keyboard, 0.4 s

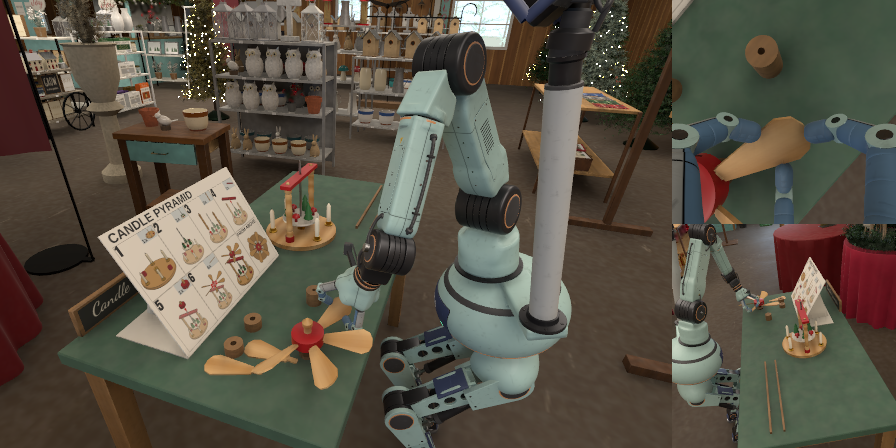R 25 570 664, -31 86 41, 93 37 -8, 44, tips 0 -31 133, 25 14 134, -26 15 133. Base. Camera 624, 1 47 88, 100 -2 0

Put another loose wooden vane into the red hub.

> a13 f1 w9 q8 x15
